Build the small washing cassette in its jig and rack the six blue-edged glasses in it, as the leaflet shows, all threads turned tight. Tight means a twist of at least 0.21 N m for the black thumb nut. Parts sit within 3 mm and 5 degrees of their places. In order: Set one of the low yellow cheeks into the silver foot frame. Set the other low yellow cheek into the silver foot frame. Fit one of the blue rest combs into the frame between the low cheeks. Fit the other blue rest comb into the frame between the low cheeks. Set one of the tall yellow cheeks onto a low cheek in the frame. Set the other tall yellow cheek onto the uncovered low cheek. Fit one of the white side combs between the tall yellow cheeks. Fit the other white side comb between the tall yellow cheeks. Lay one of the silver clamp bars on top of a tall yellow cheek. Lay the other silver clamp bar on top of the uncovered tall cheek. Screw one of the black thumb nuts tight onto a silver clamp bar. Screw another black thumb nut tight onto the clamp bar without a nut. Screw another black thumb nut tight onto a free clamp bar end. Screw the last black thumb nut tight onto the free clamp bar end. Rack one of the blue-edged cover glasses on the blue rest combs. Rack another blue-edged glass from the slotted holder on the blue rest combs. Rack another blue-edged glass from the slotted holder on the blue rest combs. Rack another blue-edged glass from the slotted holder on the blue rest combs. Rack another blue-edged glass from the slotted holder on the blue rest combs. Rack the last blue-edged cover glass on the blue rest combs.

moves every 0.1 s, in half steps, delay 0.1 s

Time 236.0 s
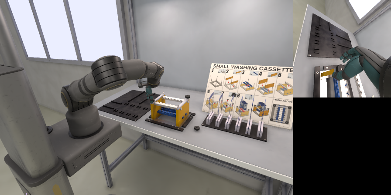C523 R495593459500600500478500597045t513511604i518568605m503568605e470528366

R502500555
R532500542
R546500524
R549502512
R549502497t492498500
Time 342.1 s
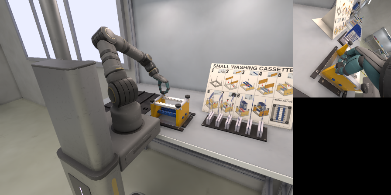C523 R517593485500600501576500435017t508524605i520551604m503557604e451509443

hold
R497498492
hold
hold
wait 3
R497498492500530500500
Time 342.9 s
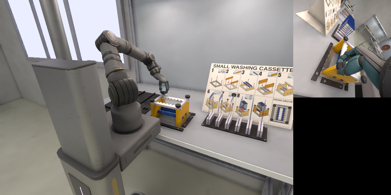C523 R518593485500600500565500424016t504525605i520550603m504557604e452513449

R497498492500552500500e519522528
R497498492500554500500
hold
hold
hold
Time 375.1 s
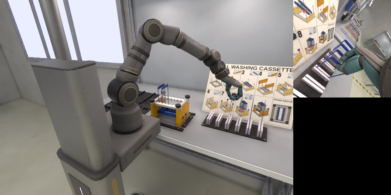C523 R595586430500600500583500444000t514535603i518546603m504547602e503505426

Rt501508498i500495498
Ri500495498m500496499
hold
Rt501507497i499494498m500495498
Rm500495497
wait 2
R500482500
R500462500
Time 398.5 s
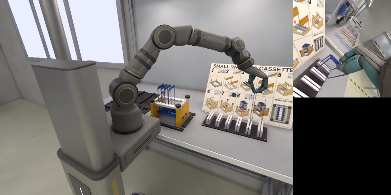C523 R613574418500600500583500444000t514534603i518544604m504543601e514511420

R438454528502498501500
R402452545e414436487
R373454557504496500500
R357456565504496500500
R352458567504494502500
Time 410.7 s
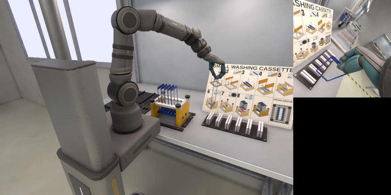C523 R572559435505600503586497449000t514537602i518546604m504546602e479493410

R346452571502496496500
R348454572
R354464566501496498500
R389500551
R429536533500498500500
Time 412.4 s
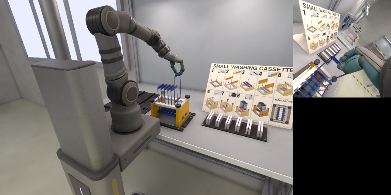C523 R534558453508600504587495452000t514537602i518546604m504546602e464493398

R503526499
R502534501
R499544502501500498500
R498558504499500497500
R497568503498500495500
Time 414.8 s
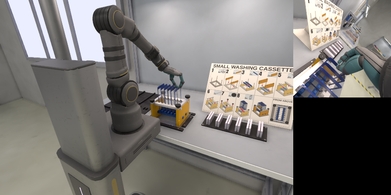C523 R533574453512599503587491452003t514534602i518550604m504549602e468492403

R502484501t499494502m499503503
Rt499495501
Ri500501500m499502501
hold
Rt500499500m500501500
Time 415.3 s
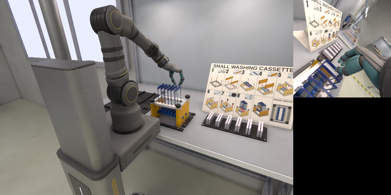C523 R533570453512599503587491452014t513526604i518553605m503553605e466492402

R501498498t500497500i500503500m500503500
R494484493t500492500i500508500m500508500
R486466487t500486500i500513500m500513500
R477446482t500487500i500513500m500513500
R473436477
R471430477
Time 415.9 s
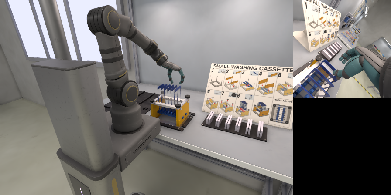C523 R531566452512599503587491452038t513514604i518565605m503565605e464493399

R471432477
R477444482
R484460487
R492476492
R495486496
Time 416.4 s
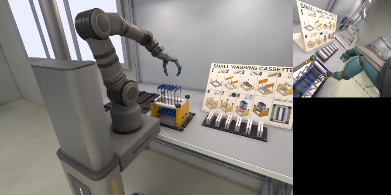C523 R526554448512599503587491452046t513510604i518569605m503569605e457495390

hold
hold
hold
hold
hold
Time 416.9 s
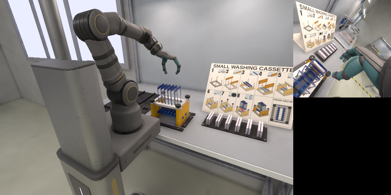C523 R525553447512599503587491452046t513510604i518569605m503569605e457496389

hold
hold
hold
hold
hold
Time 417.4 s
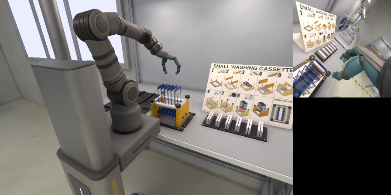C523 R525553447512599503587491452046t513510604i518569605m503569605e457496389

done
